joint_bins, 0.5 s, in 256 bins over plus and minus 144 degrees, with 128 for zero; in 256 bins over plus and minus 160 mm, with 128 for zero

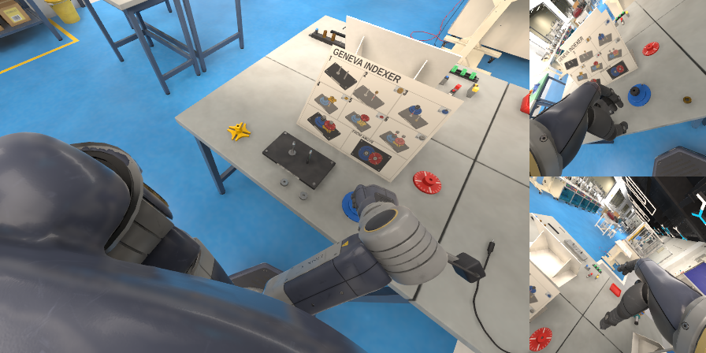R joints 37 93 -27 70 42 -92 5, 633 -339 545, 36 -8 -93, 93 2 36, 96, tips 15 -12 123, 23 106 124, 6 106 125, -10 40 66, -21 39 60. L joints -97 38 39 106 -56 -100 27, 331 -110 203, 3 1 -100, -100 5 -3, 30, tips 15 -24 124, 24 -69 126, 6 -69 125, -10 -40 66, -22 -39 60. Torso joints 597. Camera 93 27 661, 45 22 -87, 43 -90 0

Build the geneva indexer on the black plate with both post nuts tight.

128 128 128 128 128 128 128 255 128 128 128 128 128 128 128 128 128 128 128 128 128 128 128 133 127 124 114 142 141 124 80 128 128 128 128 128 128 128 128 128 128 128 128 128 128 128 128
